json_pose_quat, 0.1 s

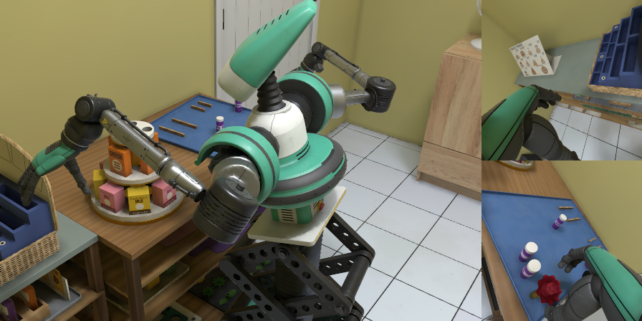R 256 -594 886, 0 0 -100, 90 44 0, 66, tips 15 7 125, 24 87 125, 6 87 125, -10 40 66, -21 39 60. L 359 490 1088, -1 0 -100, -81 -59 1, 96, tips 15 12 123, 21 -106 124, 4 -106 125, -13 -107 122, -28 -104 102. Base. Camera -412 1175 1753, 38 -77 -52, -89 -45 2
{"right": {"position": [0.256, -0.594, 0.886], "rotation": [0.001, 0.529, 0.848, 0.001], "gripper": 0.066, "thumb": [0.015, 0.007, 0.125], "index": [0.024, 0.087, 0.125], "middle": [0.006, 0.087, 0.125], "ring": [-0.010, 0.040, 0.066], "little": [-0.021, 0.039, 0.060]}, "left": {"position": [0.359, 0.490, 1.088], "rotation": [0.002, 0.891, -0.454, -0.006], "gripper": 0.096, "thumb": [0.015, 0.012, 0.123], "index": [0.021, -0.106, 0.124], "middle": [0.004, -0.106, 0.125], "ring": [-0.013, -0.107, 0.122], "little": [-0.028, -0.104, 0.102]}, "base": [0.000, 0.000, 0.000]}

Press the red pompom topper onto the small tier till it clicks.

{"right": {"position": [0.255, -0.595, 0.866], "thumb": [0.015, 0.006, 0.125], "middle": [0.006, 0.088, 0.125], "ring": [-0.010, 0.040, 0.067], "little": [-0.021, 0.038, 0.060]}, "left": {"position": [0.360, 0.490, 1.088]}}
